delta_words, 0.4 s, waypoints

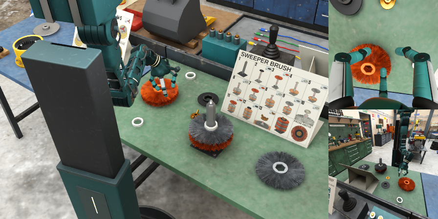R -77 1108 1393, 14 99 -7, -84 8 -54, 66, tips 0 -41 153, 36 21 152, -36 21 153. Base. Camera 1217, -5 66 75, 100 7 0

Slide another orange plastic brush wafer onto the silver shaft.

R left 36 down 20 away 86 tipaway 2 ccw 28 tipleft 9 open 1t500500500i501500500m500500500
